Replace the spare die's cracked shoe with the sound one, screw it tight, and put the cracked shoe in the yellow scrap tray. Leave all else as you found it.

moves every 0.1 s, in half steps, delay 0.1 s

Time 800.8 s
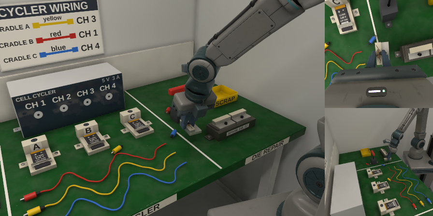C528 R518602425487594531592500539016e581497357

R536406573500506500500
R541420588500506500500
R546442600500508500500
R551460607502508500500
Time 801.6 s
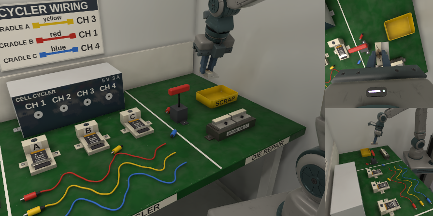C528 R538579466490594532596500529016e578499372

R549542606502508500500
R546560598502508500500
R536580577
R526588554502504500500
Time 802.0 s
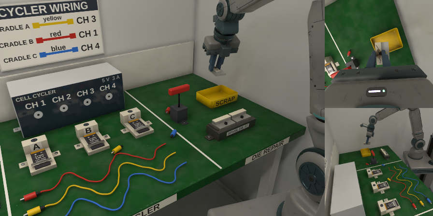C528 R548588486491594533597500524016e575503386

R514576529
R503554508
R498526500
R498508498
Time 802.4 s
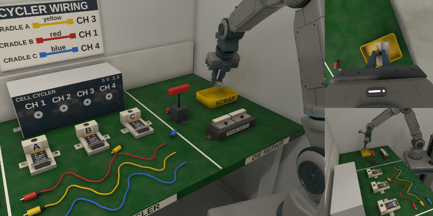C528 R551605493492594534597500522016e574508398

hold
hold
hold
R498516498498500498500
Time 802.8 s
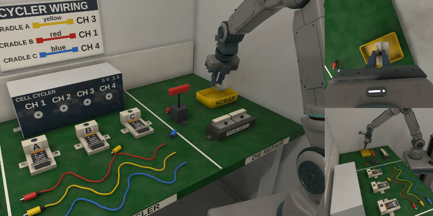C528 R551605493492594534597500522016e574508398

R494534496
R496544498
R500544498
R502538498
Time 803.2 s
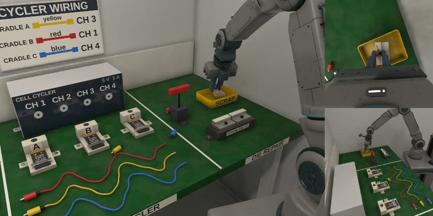C528 R551614493493594533597500523016e572510401

R500528500
R500516500
R500510500
R500506500
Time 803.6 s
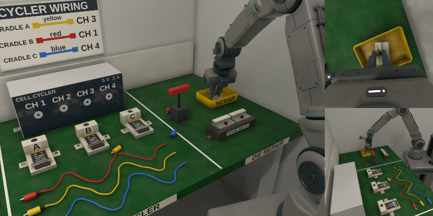C528 R550618493493594533597500523016e571511403

R500504500
hold
hold
R500502500500502500520
hold
